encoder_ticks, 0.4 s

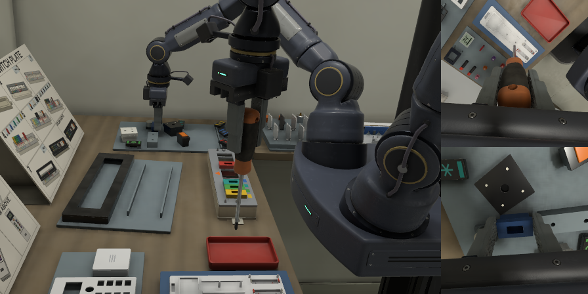R joints 40 44 18 76 -37 57 -5, 502 -463 42, 0 0 -100, 5 100 0, 46. L joints -41 1 -35 106 -20 77 -41, 364 251 281, 0 0 -100, -79 -61 1, 33. Torso joints 506. Base. Camera 481 869 529, -12 -91 -38, -99 10 7
2498,2547,2253,2916,1630,2698,1987,46,1579,2060,1651,3248,1825,2922,1582,33,506,0,0,2048

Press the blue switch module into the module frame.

2497,2544,2253,2914,1632,2703,1986,36,1579,2060,1652,3248,1825,2922,1582,0,506,0,0,2048
